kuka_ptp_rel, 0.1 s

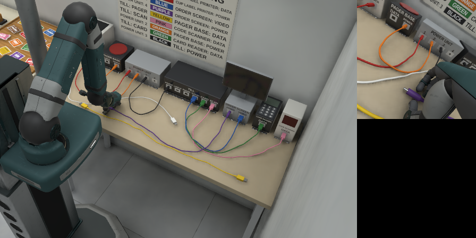R joints -94 46 135 -38 17, 6 424 847, -17 3 -98, 16 99 0, 12, tips 17 28 106, 17 66 108, 6 43 74. Torso joints 711. Base. Camera 694 -490 2039, -25 63 -74, 90 44 6

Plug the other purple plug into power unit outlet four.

PTP_REL {A1 -0.06, A2 0.25, A3 -0.16, A4 -0.06, A5 0.05}
GRIP(12.6)
